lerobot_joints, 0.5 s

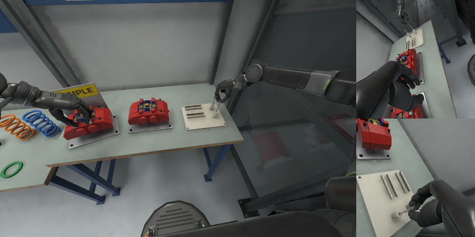R joints 104 55 -119 82 112 -37 -18, 567 -310 152, 0 0 -100, 82 57 0, 5, tips 16 36 124, 24 55 125, 7 56 126, -10 42 59, -22 41 54. L joints 62 68 -46 102 107 -79 -40, 425 299 239, 1 0 -100, -34 94 -1, 20, tips 15 -29 125, 21 -64 126, 4 -64 125, -12 -65 122, -28 -67 109. Torso joints 335. Base. Head -8 48. Camera 77 -11 604, 65 -9 -75, -14 -99 0
{"right_j1.pos": 103.7, "right_j2.pos": 54.8, "right_j3.pos": -118.8, "right_j4.pos": 81.8, "right_j5.pos": 111.5, "right_j6.pos": -37.2, "right_j7.pos": -17.9, "right_grip.pos": 5, "right_thumb_x.pos": 15.5, "right_thumb_y.pos": 35.8, "right_thumb_z.pos": 124.2, "right_index_x.pos": 23.7, "right_index_y.pos": 55.3, "right_index_z.pos": 125.0, "right_middle_x.pos": 6.8, "right_middle_y.pos": 55.9, "right_middle_z.pos": 125.5, "right_ring_x.pos": -9.7, "right_ring_y.pos": 41.7, "right_ring_z.pos": 58.9, "right_little_x.pos": -21.6, "right_little_y.pos": 40.6, "right_little_z.pos": 53.5, "left_j1.pos": 61.5, "left_j2.pos": 68.4, "left_j3.pos": -45.8, "left_j4.pos": 102.1, "left_j5.pos": 106.9, "left_j6.pos": -79.3, "left_j7.pos": -39.9, "left_grip.pos": 21, "left_thumb_x.pos": 15.1, "left_thumb_y.pos": -29.1, "left_thumb_z.pos": 124.5, "left_index_x.pos": 21.0, "left_index_y.pos": -64.4, "left_index_z.pos": 125.5, "left_middle_x.pos": 4.1, "left_middle_y.pos": -64.4, "left_middle_z.pos": 125.0, "left_ring_x.pos": -12.5, "left_ring_y.pos": -65.2, "left_ring_z.pos": 121.7, "left_little_x.pos": -27.7, "left_little_y.pos": -66.7, "left_little_z.pos": 109.2, "t1.pos": 335.0, "forward.pos": 0.0, "left.pos": 0.0, "turn_left.pos": 0.0, "pan.pos": -8.1, "tilt.pos": 47.9}

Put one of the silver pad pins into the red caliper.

{"right_j1.pos": 113.1, "right_j2.pos": 57.4, "right_j3.pos": -123.6, "right_j4.pos": 99.3, "right_j5.pos": 88.7, "right_j6.pos": -32.7, "right_j7.pos": 0.3, "right_grip.pos": 0, "right_thumb_x.pos": 15.8, "right_thumb_y.pos": 41.0, "right_thumb_z.pos": 123.0, "right_index_x.pos": 22.8, "right_index_y.pos": 53.4, "right_index_z.pos": 124.8, "right_middle_x.pos": 6.3, "right_middle_y.pos": 52.4, "right_middle_z.pos": 124.3, "right_ring_x.pos": -9.8, "right_ring_y.pos": 41.0, "right_ring_z.pos": 59.5, "right_little_x.pos": -21.3, "right_little_y.pos": 40.6, "right_little_z.pos": 53.4, "left_j1.pos": 61.7, "left_j2.pos": 68.4, "left_j3.pos": -45.8, "left_j4.pos": 102.1, "left_j5.pos": 106.9, "left_j6.pos": -79.5, "left_j7.pos": -39.8, "left_grip.pos": 21, "left_thumb_x.pos": 15.1, "left_thumb_y.pos": -29.1, "left_thumb_z.pos": 124.6, "left_index_x.pos": 21.0, "left_index_y.pos": -64.1, "left_index_z.pos": 125.6, "left_middle_x.pos": 4.1, "left_middle_y.pos": -64.1, "left_middle_z.pos": 125.5, "left_ring_x.pos": -12.5, "left_ring_y.pos": -65.2, "left_ring_z.pos": 121.7, "left_little_x.pos": -27.7, "left_little_y.pos": -66.6, "left_little_z.pos": 109.2, "t1.pos": 333.4, "forward.pos": -0.1, "left.pos": 0.1, "turn_left.pos": 0.0, "pan.pos": -8.1, "tilt.pos": 47.9}
